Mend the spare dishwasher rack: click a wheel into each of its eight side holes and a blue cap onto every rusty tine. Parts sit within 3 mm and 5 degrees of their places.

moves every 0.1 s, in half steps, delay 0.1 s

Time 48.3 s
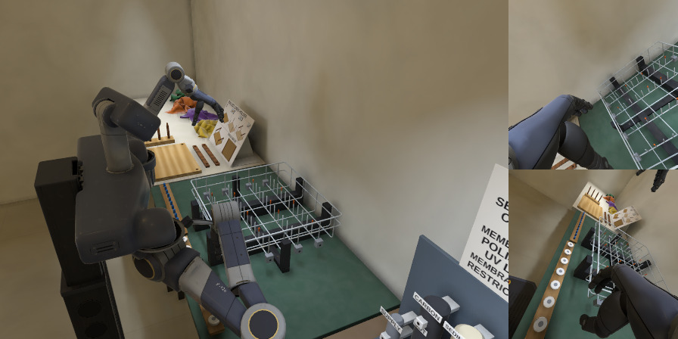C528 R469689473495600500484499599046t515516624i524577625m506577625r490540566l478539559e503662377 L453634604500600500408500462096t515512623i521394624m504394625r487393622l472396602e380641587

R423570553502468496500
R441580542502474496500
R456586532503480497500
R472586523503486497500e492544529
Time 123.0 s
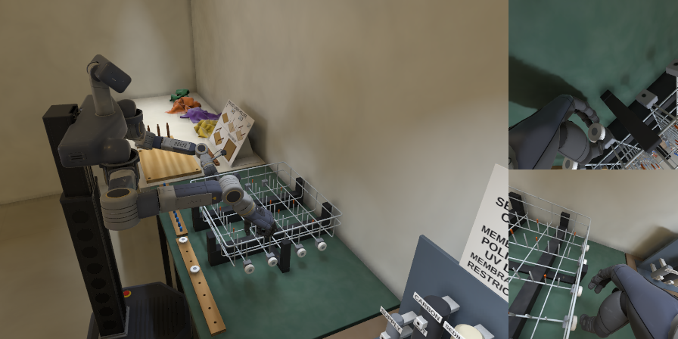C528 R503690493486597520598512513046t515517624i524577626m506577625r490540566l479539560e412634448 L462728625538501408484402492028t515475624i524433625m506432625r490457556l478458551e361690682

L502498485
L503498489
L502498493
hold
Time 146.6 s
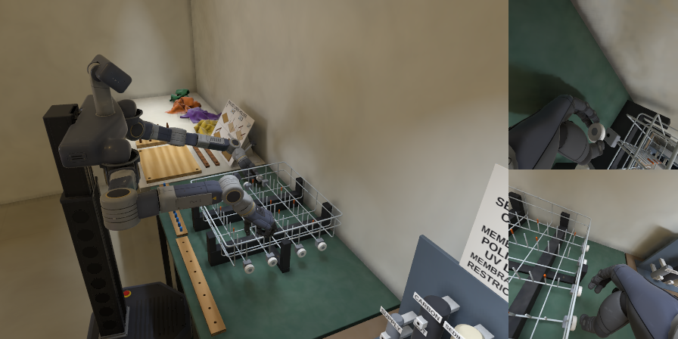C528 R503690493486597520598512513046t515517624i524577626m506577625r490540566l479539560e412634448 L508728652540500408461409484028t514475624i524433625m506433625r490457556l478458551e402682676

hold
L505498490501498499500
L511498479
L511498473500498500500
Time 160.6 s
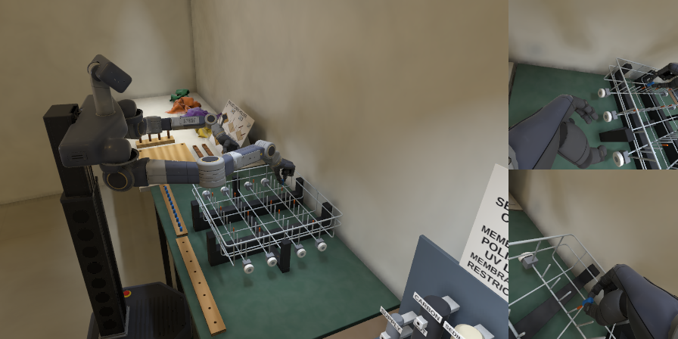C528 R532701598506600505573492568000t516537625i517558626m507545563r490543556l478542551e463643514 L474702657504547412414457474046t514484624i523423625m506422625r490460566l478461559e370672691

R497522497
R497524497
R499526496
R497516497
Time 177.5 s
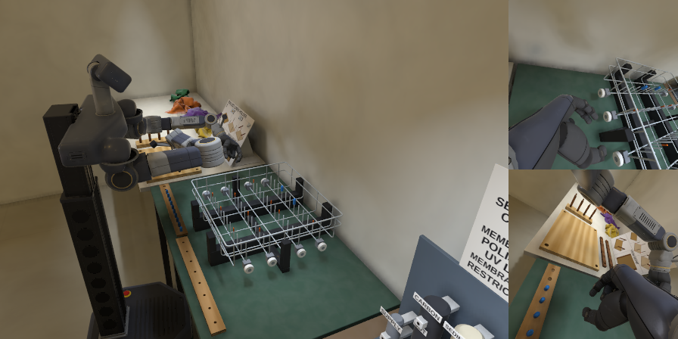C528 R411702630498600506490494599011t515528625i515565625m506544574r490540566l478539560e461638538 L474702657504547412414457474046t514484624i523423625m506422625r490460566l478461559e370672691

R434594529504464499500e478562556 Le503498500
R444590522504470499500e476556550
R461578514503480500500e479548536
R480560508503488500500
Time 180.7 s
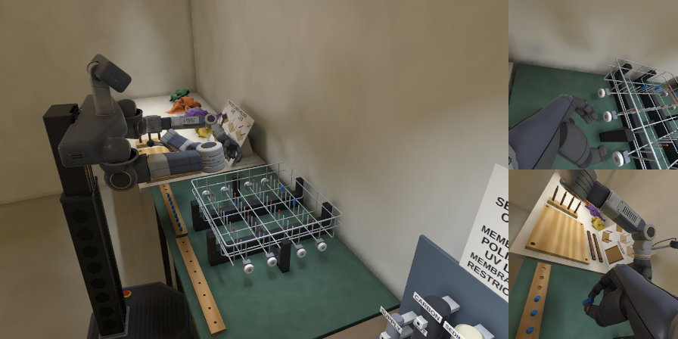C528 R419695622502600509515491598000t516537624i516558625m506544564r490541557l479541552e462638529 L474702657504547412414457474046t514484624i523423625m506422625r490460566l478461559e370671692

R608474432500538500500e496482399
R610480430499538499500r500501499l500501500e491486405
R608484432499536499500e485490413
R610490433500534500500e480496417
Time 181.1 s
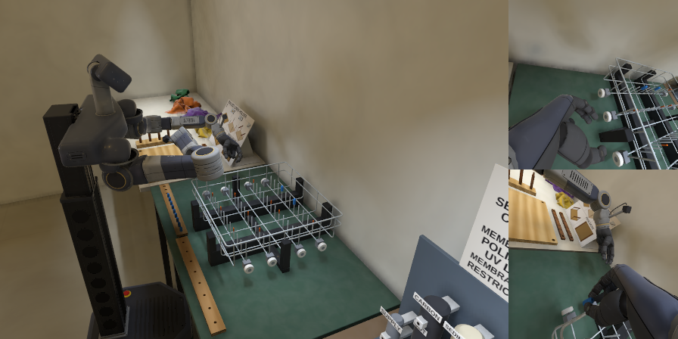C528 R443689607504600508545491589000t516537624i516558625m506545563r490542556l478541551e461633507 L474702657504547412414457474046t514484624i523423625m506422625r490460566l478461559e370671692

R611492432500534500500e479502424
R610494430500532500500e475498433
R610498430500532500500
R611500432499532499500
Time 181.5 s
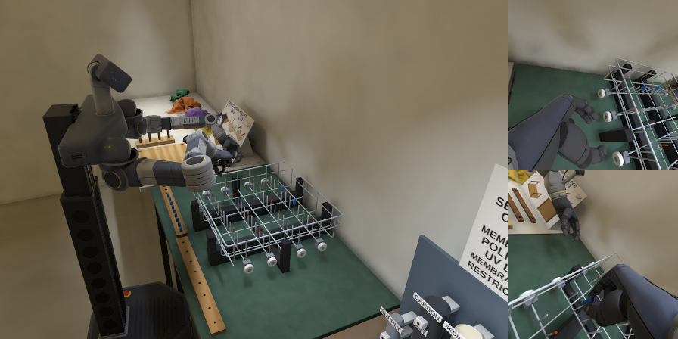C528 R471687590505600507568491573000t516537624i516558625m506545563r490543556l478542551e455633486 L474702657504547412414457474046t514484624i523423625m506422625r490460566l478461559e370672692

R608502432499530499500e484508466
R608504432500530500500e485506470
R608504432500530500500e489504480
R607504433499530499500
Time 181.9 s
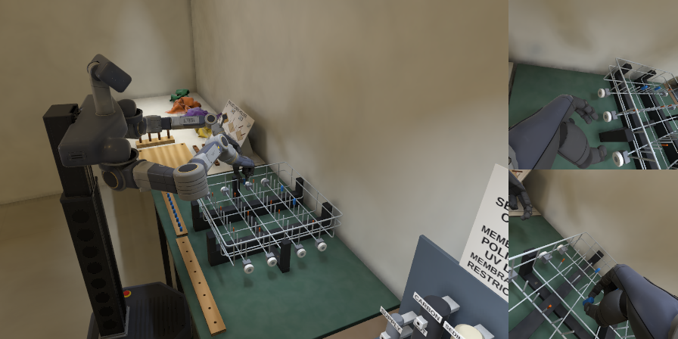C528 R496688574506600505584492554000t516537624i516558625m506545563r490543556l478542551e452634480 L474702657504547412414457474046t514484624i523423625m506422625r490460566l478461559e370672692

R604506436500528497500
R601508436500528497500
R600510437499528499500e509510513
R595512441500526500500e512508519
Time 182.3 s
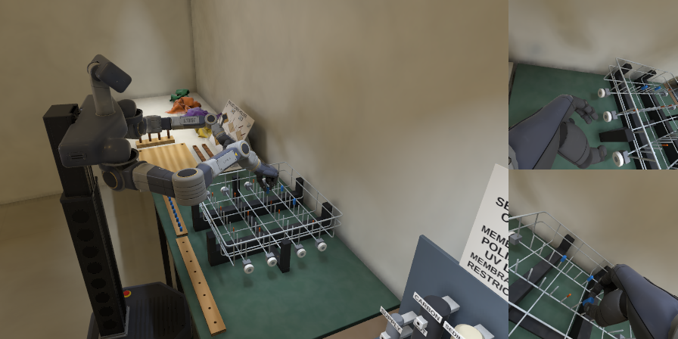C528 R517689562508600503592492537000t516537624i516558625m506545563r490543556l478542551e452637479 L474702657504547412414457474046t514484624i523423625m506422625r490460566l478461559e370672692

R590512444501522499500e513512520
R584514449500520497500
R578514452499520499500
R571516456499518499500
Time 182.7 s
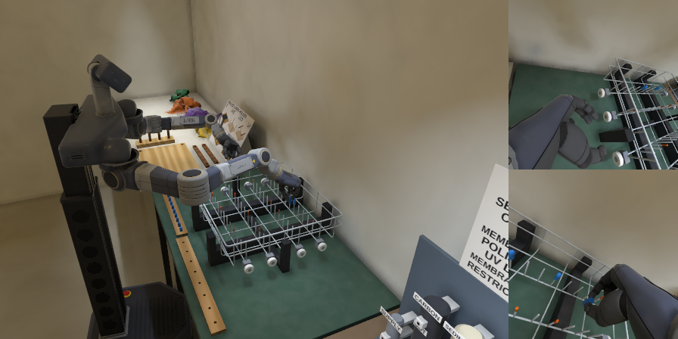C528 R538693549508600502598492520000t516537624i516558625m506545563r490543556l478542551e454639483 L474702657504547412414457474046t514484624i523423625m506422625r490460566l478461559e370671692

R564518460500516497500
R555520465501514499500t500508498
R545520472500510500500
R535518479499506499500
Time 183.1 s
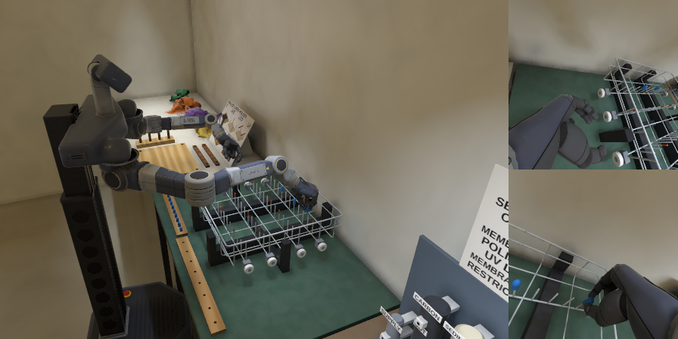C528 R552697539508600501599492508000t516537624i516558625m506545563r490543556l478542551e458644490 L474702657504547412414457474046t514484624i523423625m506422625r490460566l478461559e370671692

R517510486500504497500
R503502494
hold
hold
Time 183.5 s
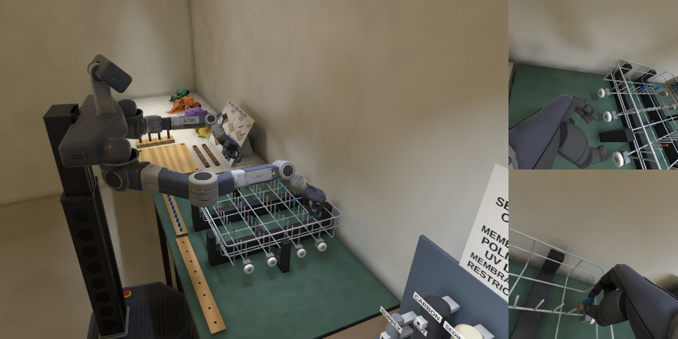C528 R558700536508600501600492504000t516536624i516558625m506545563r490543556l478542551e459647493 L474702657504547412414457474046t514484624i523423625m506422625r490460566l478461559e370671692

R497498500
hold
R497502500499500501500
R497512500498500504500
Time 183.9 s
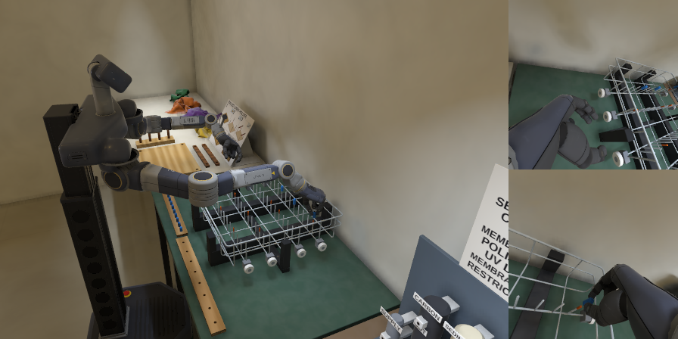C528 R557700537508600500600492504000t516536624i516558625m506545563r490543556l478542551e459647493 L474702657504547412414457474046t514484624i523423625m506422625r490460566l478461559e370671692

R496518498
R496520498e504506507
R497522497500500500500
R499526499
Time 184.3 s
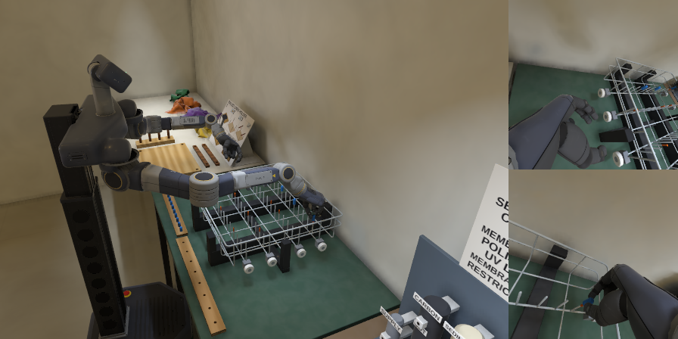C528 R557704537506600500600494505000t516536624i516558625m506545563r490543556l478542551e460648494 L474702657504547412414457474046t514484624i523423625m506422625r490460566l478461559e370672692

R499522499
R497512500
hold
hold
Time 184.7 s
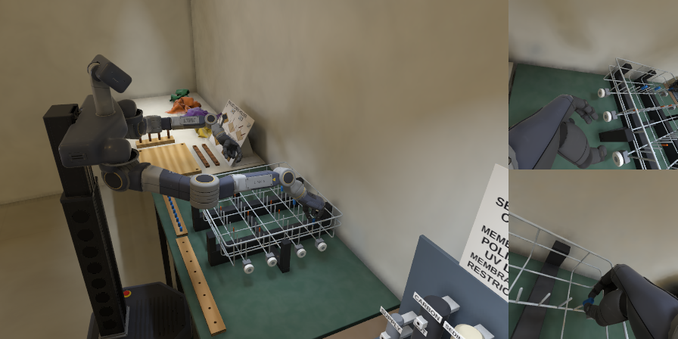C528 R557708537507600500600493505000t516536624i516558625m506545563r490543556l478542551e460650495 L474702657504547412414457474046t514484624i523423625m506422625r490460566l478461559e370672692

R499500499
R499498499t500504499i501495499
R499496499t500501500i500501500
Rt500499500i500502500
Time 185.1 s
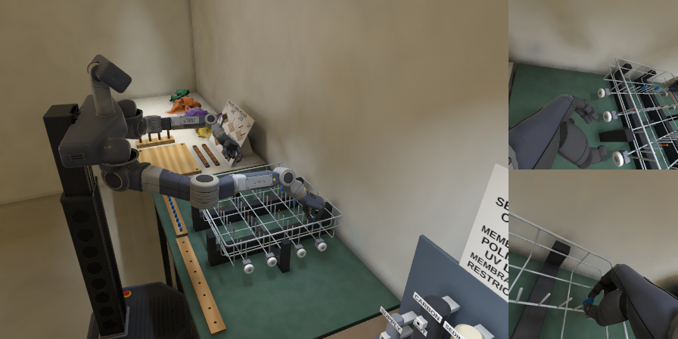C528 R557708537506600500600494505001t516536624i516558625m506545563r490543556l478542551e460650495 L474702657504547412414457474046t514484624i523423625m506422625r490460566l478461559e370672692

Rt500497500i499503500
R496490498500500503500t500496500i499503500
R494476500500500506500
R489474500501500507500t500497500i500501500m500498503r500500503l501498502
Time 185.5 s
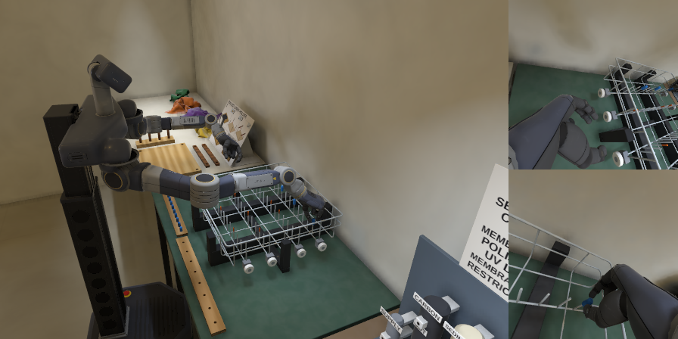C528 R557706537505600500600495505006t515532625i515562625m506545563r490543556l478542551e460650495 L474702657504547412414457474046t514484624i523423625m506422625r490460566l478461559e370672692

R480482496500500508500i500501500m500499504r500499504l500499503
R480492496500500506500m500499507r500498507l501498506
R487500498l500499504
R493510496m500500503r500500504
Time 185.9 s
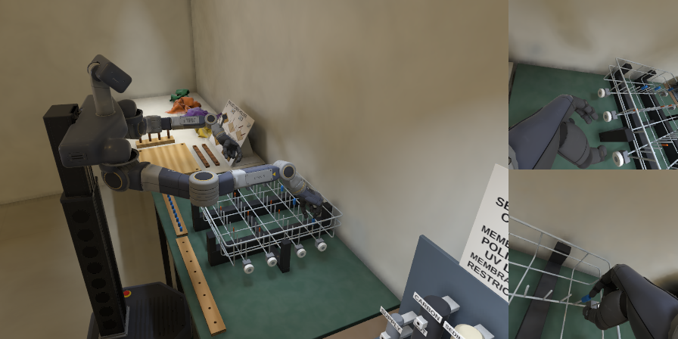C528 R554703537500600500600500505008t515530625i515563625m507544568r490541561l478540556e460648494 L474702657504547412414457474046t514484624i523423625m506422625r490460566l478461559e370672692

R495520494m500500502r500500502l500500502
R495530494m500500502r500500502
R493540493e500514503
R493544490i499502501m500500502l501500501
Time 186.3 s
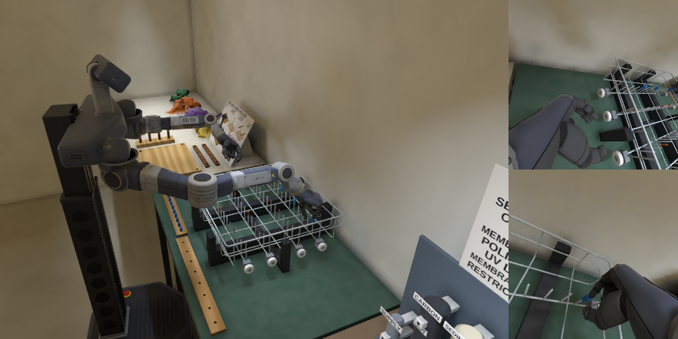C528 R554704537503600500600497505007t515530625i516562625m507544571r490541565l478540558e459648493 L473702657504547412413457474046t514484624i523423625m506422625r490460566l478461559e370672692

R493544490m500500502
Ri499503502
hold
Ri499505502
R492530494t500498500i499508502r500500501
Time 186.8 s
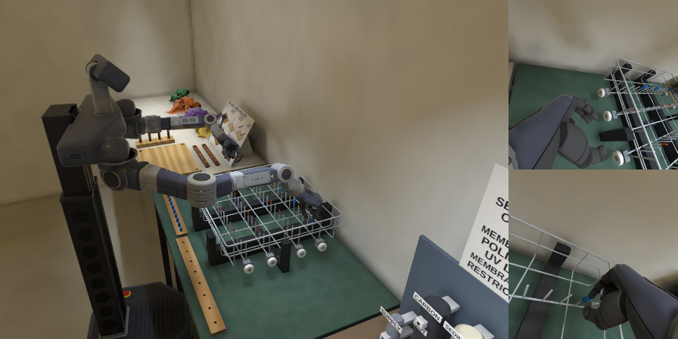C528 R554704537504600501600496505006t515530625i516560624m507543573r490541565l479540559e459648493 L473702657504547412413457474046t514484624i523423625m506422625r490460566l478461559e370671692

R494506497l500500501
R487488504t500499500i499508502
R473476512498496504500m500500501
R458466520501492501500i500499500
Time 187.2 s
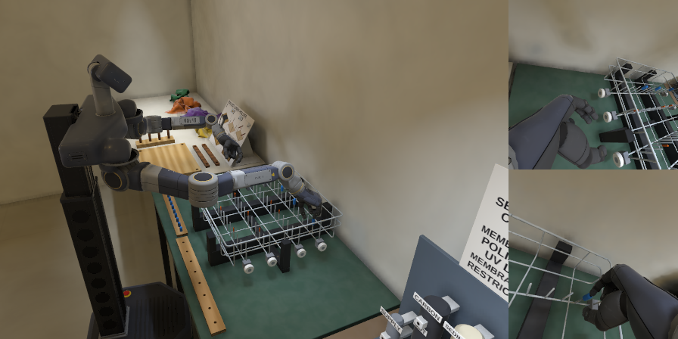C528 R553703537500600500600500505012t515529625i515568627m507544574r490541566l479539560e459648493 L474703656504547412414457474046t514484624i523423625m506422625r490460566l478461559e370672692

R447466525501492501500i500496499e488472476
R439468532500490500500
R434472537500486500500i500498499
R428476540500484500500
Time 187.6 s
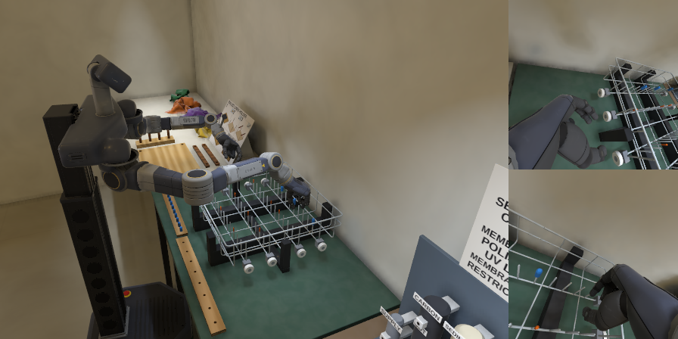C528 R541696544501600500599499513011t515529625i515565626m507544574r490541566l479540560e457642487 L474702657504547412414457474046t514484624i523423625m506422625r490460566l478461559e370672692

R421478544501484501500
R413478548503482500500e488480481
R406480552501478499500e489478485
R402484553500478500500e492482491
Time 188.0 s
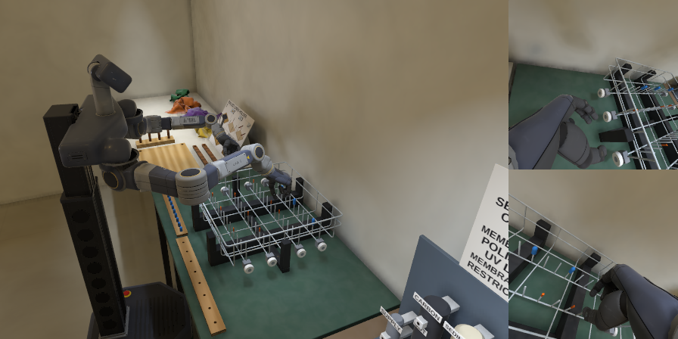C528 R520691556502600501596498528010t515529625i515565625m507544575r490541566l479540560e452636480 L474702657504547412414457474046t514484624i523423625m506422625r490460566l478461559e370671692

R399486556501478501500e496492496
R396488559501476501500e500492503
R393490559501474501500e501490504
R390492561503474500500e505490511
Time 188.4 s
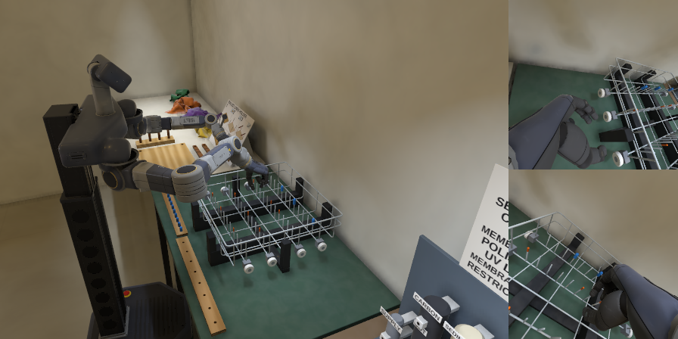C528 R500688568501600502590498543010t515529625i515565625m507544575r490541566l479540560e452634480 L474702657504547412414457474046t514484624i523423625m506422625r490460566l478461559e370671692

R389494563501474499500e512492524
R389496563500474500500e517494533
R389496563501474501500e520496542
R390498561503472500500e520494547
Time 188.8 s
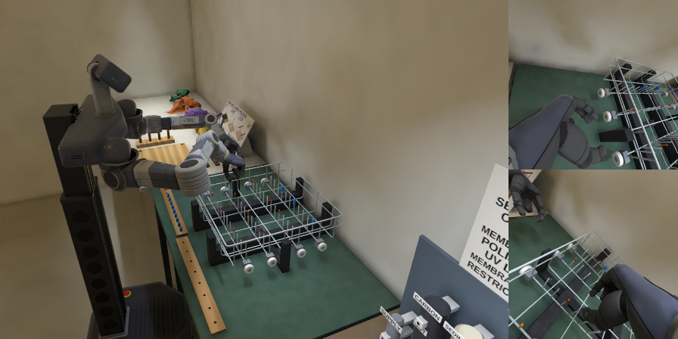C528 R473687584501600503578497562010t515529625i515565625m507544575r490541566l479540560e455631487 L474702657504547412414457474046t514484624i523423625m506422625r490460566l478461559e370671692

R389502560503472500500e521494557
R388504561501472499500e524498570
R389506563501470499500e523502580
R390512561501470501500e520506586
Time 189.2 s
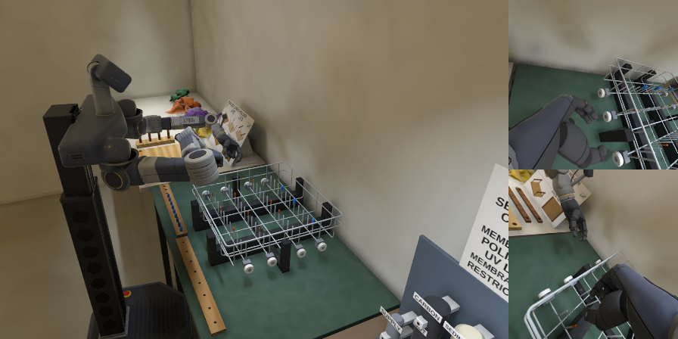C528 R452688597502600504565495576010t515529625i515565625m507544575r490541566l479540560e459630497 L474702657504547412414457474046t514484624i523423625m506422625r490460566l478461559e370671692

R389516560501468501500e515510590
R389520560503466500500e508512596
R392526560503466497500
R398538557503464497500
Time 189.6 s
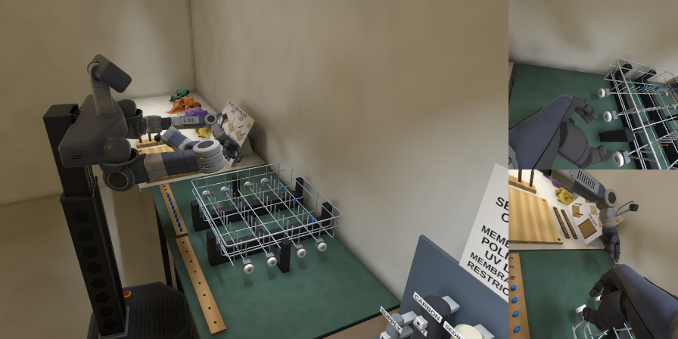C528 R425693613501600506541494591010t515529625i515565625m507544575r490541566l479540560e462633524 L474702657504547412414457474046t514484624i523423625m506422625r490460566l478461559e370672692

R402554553503458500500
R412570547503456500500e489550573
R427588539504456499500e487558559
R438598530504456499500e489564543 Le503502500
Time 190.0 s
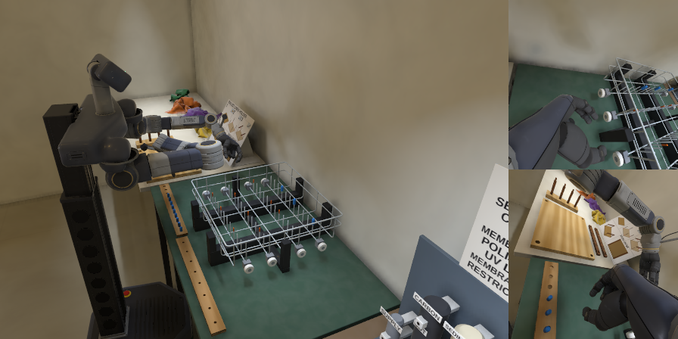C528 R407705623500600507513493599010t515529625i515565625m507544575r490541566l479540560e461640539 L474702657504547412414457474046t514484624i523423625m506422625r490460566l478461559e370671692

R451600524503462500500e485562536
R465590519503472500500
R480572511503482500500
R490546504501490499500
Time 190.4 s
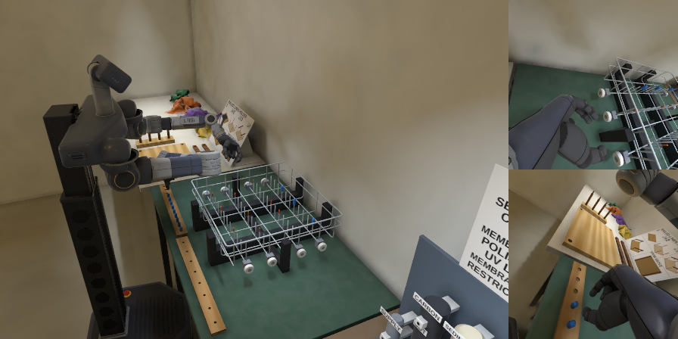C528 R397726629499600508488492599010t515529625i515565625m507544575r490541566l479540560e457653548 L474702657504547412414457474046t514484624i523423625m506422625r490460566l478461559e370672692

R496520498
hold
hold
hold
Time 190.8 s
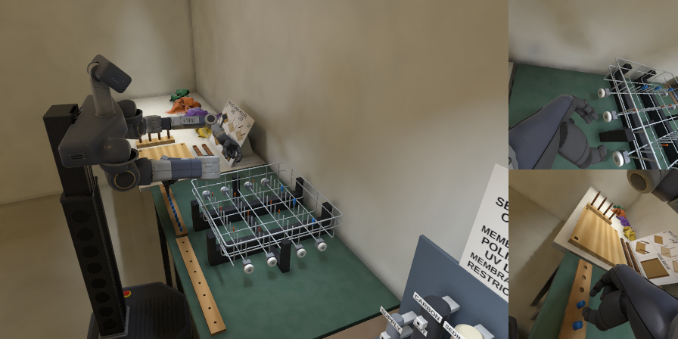C528 R396731629499600508485492598010t515529625i515565625m507544575r490541566l479540560e457658548 L474702657504547412414457474046t514484624i523423625m506422625r490460566l478461559e370672692

R497510500
R494522500
R494526500
R497526500t500505500i501496500e496516501
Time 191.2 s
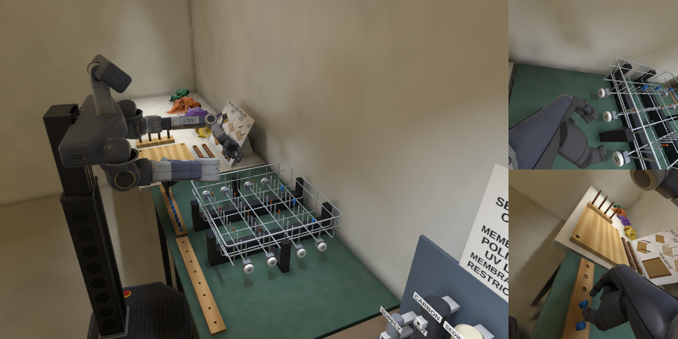C528 R396734630499600508485492598010t515529625i515565625m507544575r490541566l479540560e456660549 L474702657504547412414457474046t514484624i523423625m506422625r490460566l478461559e370672692

R499520499i501495500e497510500
R500512497t500505500e499508499
Rt500505500i500495500e500502500
Rt500505500i500495500
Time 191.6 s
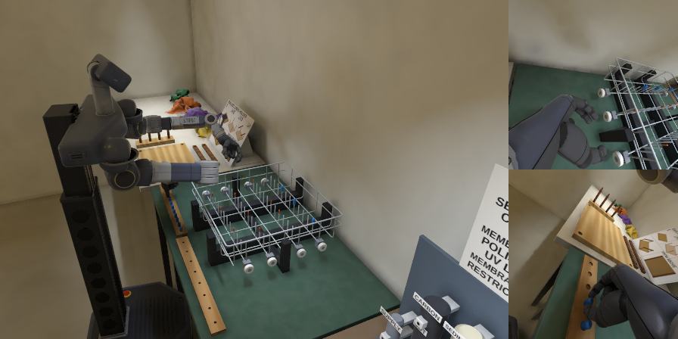C528 R396738630499600508485492598003t515534625i516560625m507544575r490541566l479540560e455663549 L474703657504547412414457474046t514484624i523423625m506422625r490460566l478461559e370671692

Rt499505500i500495500
Rt500504498i500496498m500500499
Rt501508497i501492497m500500497r500500497l500500498
R499496499t502510496i502490496l501500497
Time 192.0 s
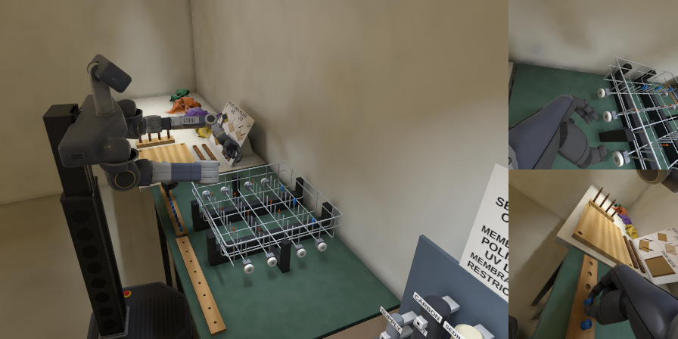C528 R396738630499600508485492598000t515535625i516558626m507544574r490541566l479540560e455663549 L474702657504547412414457474046t514484624i523423625m506422625r490460566l478461559e370671692

R500480497500502500500i502491497m500500497r500500497
R504460496t502511497i502490497m500500497r500500497l501501498
R516442496500506500500t501510497m500500497r500500497l501500498
R526430495500512500500m500500497l500500498e516450482
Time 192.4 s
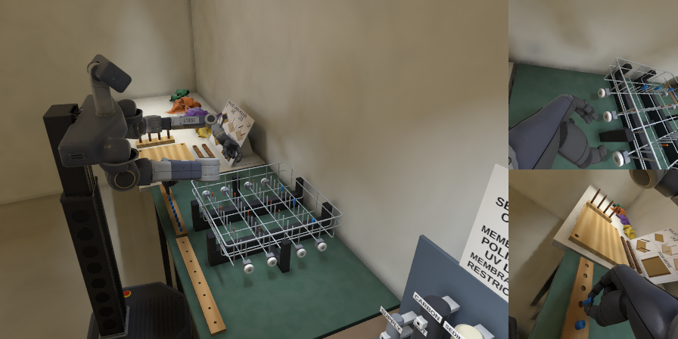C528 R397732630499600508486492599000t515536624i517558626m507544570r490541562l479540556e456660548 L474702657504547412414457474046t514484624i523423625m506422625r490460566l478461559e370671692

R541420492500520500500m500500497r500500497l500500498e516440477
R556414489500526500500e518436467
R568412488500530500500m500500497r500501497l500501498e514436459
R577412488500534500500e511438457
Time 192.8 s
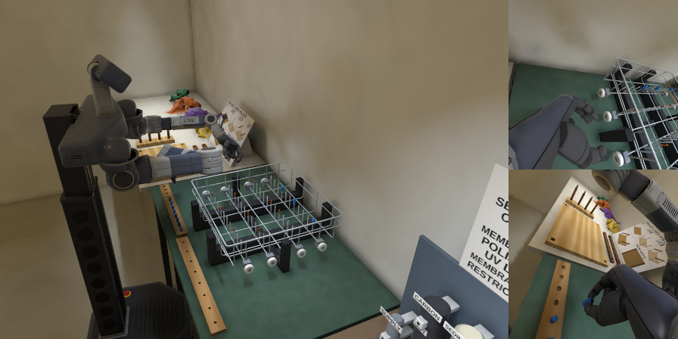C528 R410711628500600509506491599000t515536624i517558626m507544566r490541559l479540554e460644540 L474702657504547412414457474046t514484624i523423625m506422625r490460566l478461559e370672692

R587416487500538500500t502510497m500500497r500501498l500501498e507446455
R594422486500542500500e503448456
R598434485500546500500e500458462
R605444484500550500500m500501499r499501499l500501499e498464466
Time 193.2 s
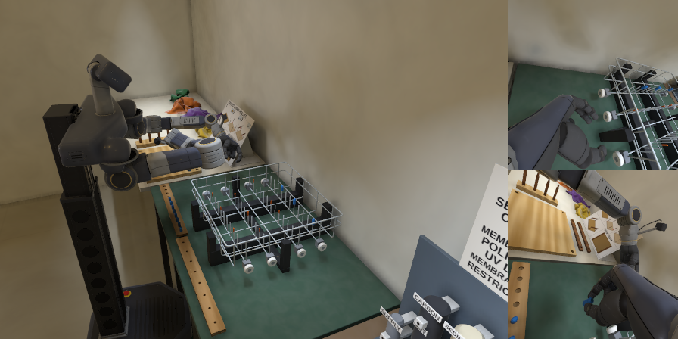C528 R428696625502600508533491594000t515536624i517558626m507544564r490542557l478541552e461635532 L474702657504547412414457474046t514484624i523423625m506422625r490460566l478461559e370671692

R611458484499554499500e498474477
R611470484499558499500e498482489
R609484485500558500500e497488497
R609494485501558499500e498498507
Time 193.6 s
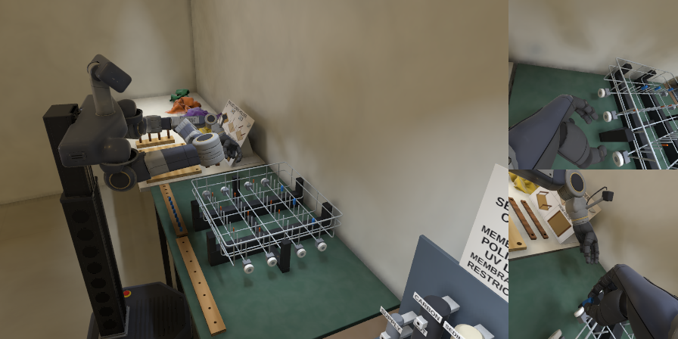C528 R453688622505600506569492572000t515536624i517558626m507545563r490542556l478542551e461629527 L474702657504547412414457474046t514484624i523423625m506422625r490460566l478461559e370671692

R611504484500558497500e500504514
R611512484499556499500e499508523
R607518485499552499500e499514525
R598524485501548499500e500524527
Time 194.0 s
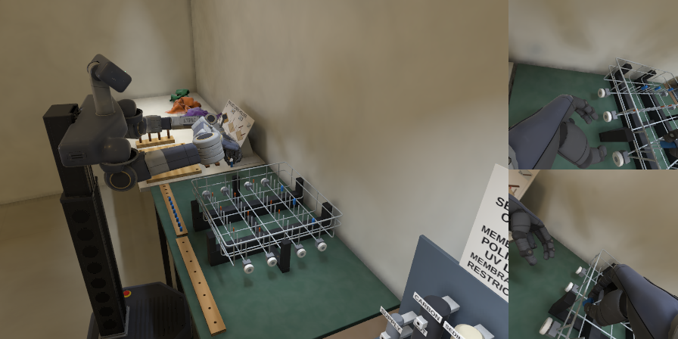C528 R478689619507600503593492536000t515536624i517558626m507545563r490542556l478542551e461629529 L474702657504547412414457474046t514484624i523423625m506422625r490460566l478461559e370671692

R585532486501540499500e500528527
R573534487499530499500e499526525
R554532491499520499500e499526523
R537530493501512499500e501524516
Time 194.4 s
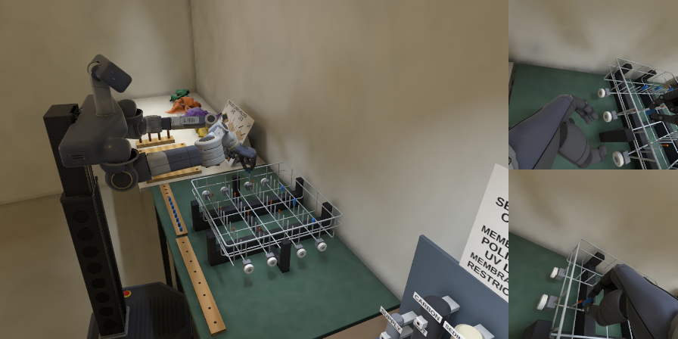C528 R496696616508600500599492508000t515536624i517558626m507545563r490542556l478542551e461634534 L474702657504547412414457474046t514484624i523423625m506422625r490460566l478461559e370671692

R519516496501506499500e500512508
hold
R497498497
hold
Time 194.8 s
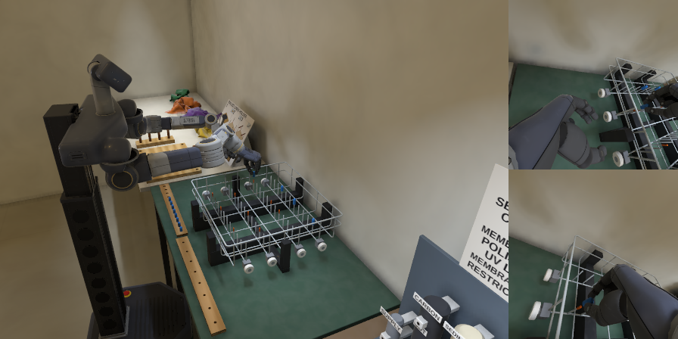C528 R500700616508600500600492504000t515536624i517558626m507545563r490542556l478542551e461637536 L474702657504547412414457474046t514484624i523423625m506422625r490460566l478461559e370671692

hold
hold
R499506499499500499500
R497516497
R497520497t503510497r500501499
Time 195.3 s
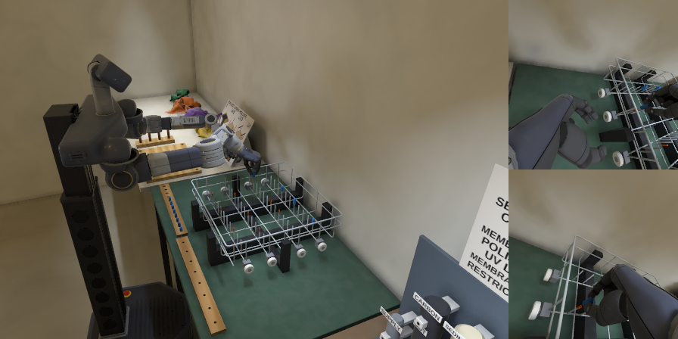C528 R500700616509600500600491504000t515536624i517558626m507545563r490542556l478542551e461637536 L474702657504547412414457474046t514484624i523423625m506422625r490460566l478461559e370671692

R497522497
R497526497
R499526499
R499516499
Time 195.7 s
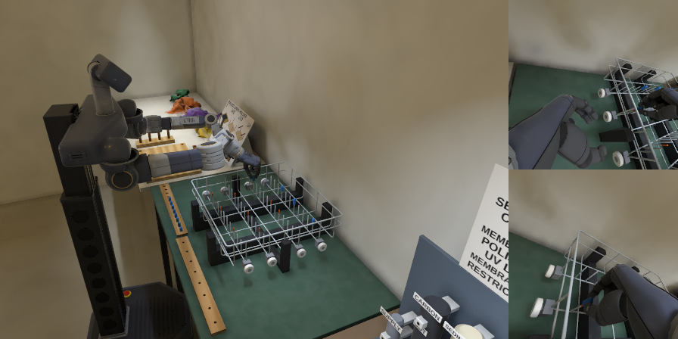C528 R500706615509600500600491504000t516536624i517558626m507545563r490543556l478542551e461640537 L474702657504547412414457474046t514484624i523423625m506422625r490460566l478461559e370671692

hold
hold
R497498497t500505498i500495498
R499496499t500499500i500499500
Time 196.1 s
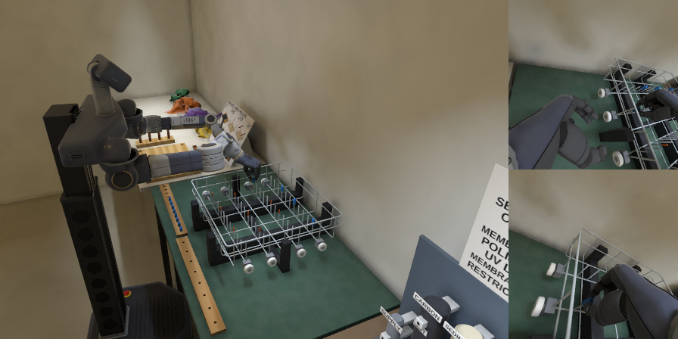C528 R500708615509600500600491504000t516536624i517558626m507545563r490543556l478542551e461642537 L474702657504547412414457474046t514484624i523423625m506422625r490460566l478461559e370671692

Rt500498500i500501500
R497494497t500498500i500503500
R496484496501500504500t501497500i500504500
R494474497501500510500t501497500i500504500e499484499
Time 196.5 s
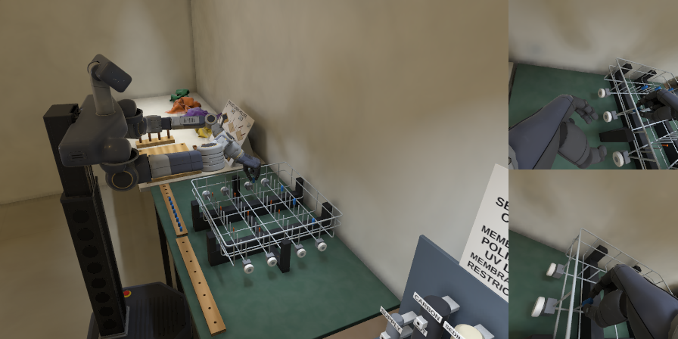C528 R500707616509600500600491504003t516534625i516559626m507545563r490543556l478542551e461642537 L474702657504547412414457474046t514484624i523423625m506422625r490460566l478461559e370671692

R489478497500500511500t500497500m500500502r500499502l500499501
R480486496500500511500t499498500i499501500m500500504r500498506l501498505
R483496497m500499504r500499504l501497505
R492504497t499500500m499499507r500497504l500499504
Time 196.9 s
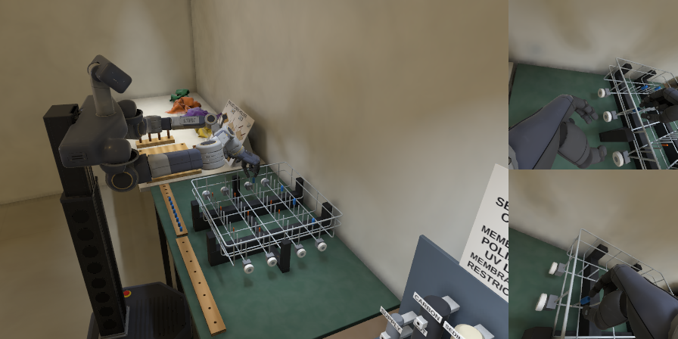C528 R497703615501600500600499504008t516531625i516563626m507545565r490542558l478541552e461639536 L474702657504547412414457474046t514484624i523423625m506422625r490460566l478461559e370672692

R496514496t499500500m499500505r500498504l500500503
R497520494
R493528493m500500502
R493534493m500500502r500501501l501500501
